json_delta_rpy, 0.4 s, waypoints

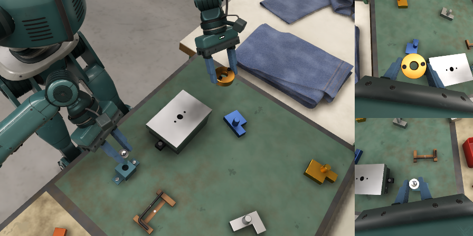R 484 -139 110, 58 12 -81, 20 -98 0, 25. L 537 212 134, 57 -21 -80, -34 -94 0, 60. Base. Camera 739 -323 746, -29 46 -84, 78 62 7

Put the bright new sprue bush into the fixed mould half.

{"right": {"position": {"x": 6.9, "y": 63.6, "z": 27.5}, "rotation": {"roll": 0.0, "pitch": 0.1, "yaw": 6.8}, "grip": 0.00}, "left": {"position": {"x": -0.4, "y": 0.0, "z": 1.2}, "rotation": {"roll": 0.0, "pitch": -0.1, "yaw": -0.1}, "grip": 0.45}}
